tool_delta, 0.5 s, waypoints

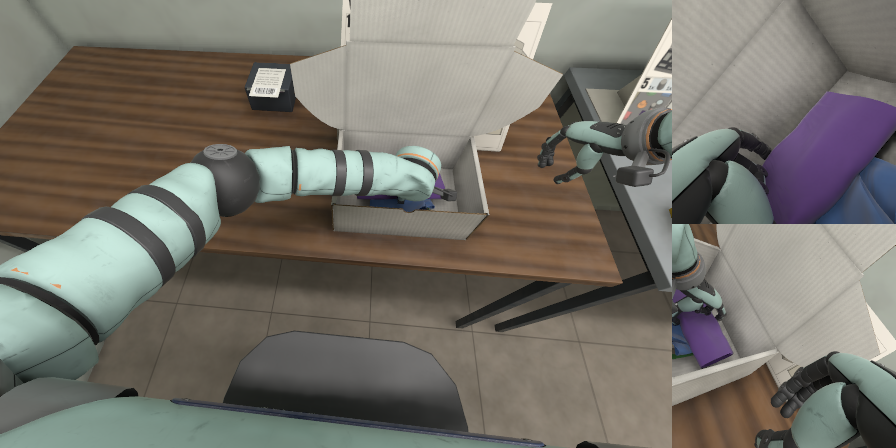R 354 380 304, 0 100 0, -29 0 96, 22, tips 13 22 104, 18 57 105, 4 57 105. L 141 550 391, 0 100 2, -10 2 -100, 43, tips 14 -5 97, 12 -84 100, 6 -37 53. Base. Head 6 54. Camera 568, -1 88 47, 100 1 0

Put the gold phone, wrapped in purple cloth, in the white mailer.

R500500500500500500499t500500500m500501499 L500499501500500500485t500496503i501513503m500500502 B500500500
